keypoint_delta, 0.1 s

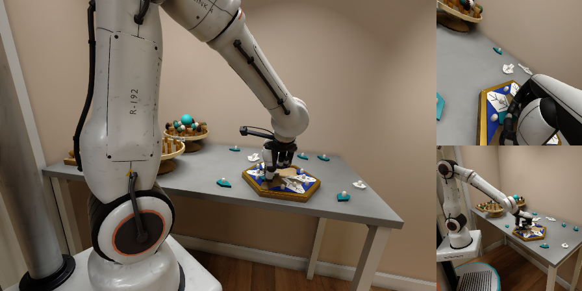R 187 335 655, -1 100 6, 22 -6 97, 0, tips 25 50 155, 26 82 157, 9 62 100, -14 57 89, -31 56 80. Base. Camera 361, 1 32 95, 100 -3 0

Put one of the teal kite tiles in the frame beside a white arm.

R499502500499500497501499505t500498500i500501500m500500500r500500500l500500500 B500500500
